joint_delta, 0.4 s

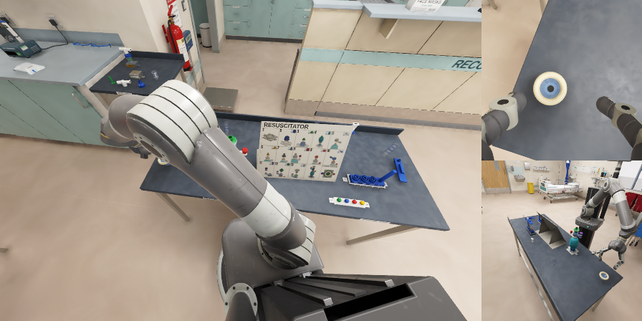R joints -54 34 -7 92 -40 49 148, 574 429 160, 45 -6 -89, -6 -100 3, 87, tips 0 -56 176, 30 122 159, 0 54 178, -30 123 158. Torso joints 683. Base. Camera 10 142 781, 55 -12 -82, -21 -98 0

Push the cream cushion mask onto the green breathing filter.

R491559490485495433539501t500499500i500503497m500500500r500502498 B500500500
